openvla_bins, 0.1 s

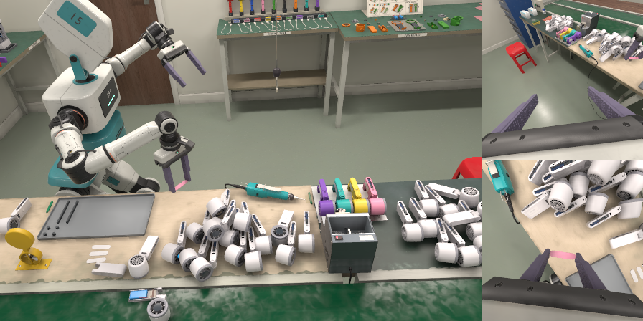R -222 82 1363, 7 79 61, -64 50 -58, 65. L -210 -364 1648, 63 77 10, -55 54 -64, 128. Base. Camera 1752, -6 -79 -61

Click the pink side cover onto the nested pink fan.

128 128 128 128 128 128 120 128 128 128 128 128 128 255 154 128 128
